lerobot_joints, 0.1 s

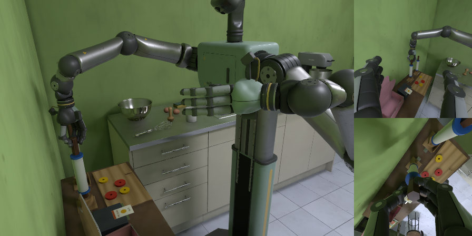R joints 110 12 -132 53 -70 37 -87, 693 -210 317, 1 0 -100, -78 -62 0, 19, tips 0 -18 144, 23 11 145, 0 19 146, -23 12 145. L joints -6 53 50 128 -65 38 167, 432 285 570, 46 -88 -7, -89 -46 0, 126, tips 0 76 145, 23 -74 147, 0 -74 147, -23 -74 147. Torso joints 879. Base. Camera 788 753 728, -48 -80 -35, -85 53 -4
{"right_j1.pos": 109.6, "right_j2.pos": 12.0, "right_j3.pos": -132.3, "right_j4.pos": 53.2, "right_j5.pos": -69.6, "right_j6.pos": 37.4, "right_j7.pos": -87.4, "right_grip.pos": 15, "right_thumb_x.pos": 0.0, "right_thumb_y.pos": -17.9, "right_thumb_z.pos": 144.3, "right_index_x.pos": 23.0, "right_index_y.pos": 11.5, "right_index_z.pos": 144.8, "right_middle_x.pos": 0.0, "right_middle_y.pos": 19.2, "right_middle_z.pos": 146.3, "right_ring_x.pos": -23.0, "right_ring_y.pos": 12.3, "right_ring_z.pos": 144.9, "left_j1.pos": -5.9, "left_j2.pos": 53.4, "left_j3.pos": 49.8, "left_j4.pos": 127.6, "left_j5.pos": -64.7, "left_j6.pos": 38.4, "left_j7.pos": 166.6, "left_grip.pos": 100, "left_thumb_x.pos": 0.0, "left_thumb_y.pos": 75.8, "left_thumb_z.pos": 144.9, "left_index_x.pos": 23.0, "left_index_y.pos": -74.1, "left_index_z.pos": 146.5, "left_middle_x.pos": 0.0, "left_middle_y.pos": -74.1, "left_middle_z.pos": 146.5, "left_ring_x.pos": -23.0, "left_ring_y.pos": -74.1, "left_ring_z.pos": 146.5, "t1.pos": 878.5, "forward.pos": 0.0, "left.pos": 0.0, "turn_left.pos": 0.0}

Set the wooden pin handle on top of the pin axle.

{"right_j1.pos": 107.5, "right_j2.pos": 12.0, "right_j3.pos": -127.6, "right_j4.pos": 49.9, "right_j5.pos": -74.3, "right_j6.pos": 34.3, "right_j7.pos": -70.5, "right_grip.pos": 4, "right_thumb_x.pos": 0.0, "right_thumb_y.pos": -12.1, "right_thumb_z.pos": 141.5, "right_index_x.pos": 23.0, "right_index_y.pos": 11.8, "right_index_z.pos": 144.9, "right_middle_x.pos": 0.0, "right_middle_y.pos": 9.4, "right_middle_z.pos": 143.6, "right_ring_x.pos": -23.0, "right_ring_y.pos": 12.2, "right_ring_z.pos": 145.0, "left_j1.pos": -5.9, "left_j2.pos": 53.4, "left_j3.pos": 49.8, "left_j4.pos": 127.6, "left_j5.pos": -64.7, "left_j6.pos": 38.4, "left_j7.pos": 166.6, "left_grip.pos": 100, "left_thumb_x.pos": 0.0, "left_thumb_y.pos": 75.8, "left_thumb_z.pos": 144.9, "left_index_x.pos": 23.0, "left_index_y.pos": -74.1, "left_index_z.pos": 146.5, "left_middle_x.pos": 0.0, "left_middle_y.pos": -74.1, "left_middle_z.pos": 146.5, "left_ring_x.pos": -23.0, "left_ring_y.pos": -74.1, "left_ring_z.pos": 146.5, "t1.pos": 878.6, "forward.pos": 0.0, "left.pos": 0.0, "turn_left.pos": 0.0}
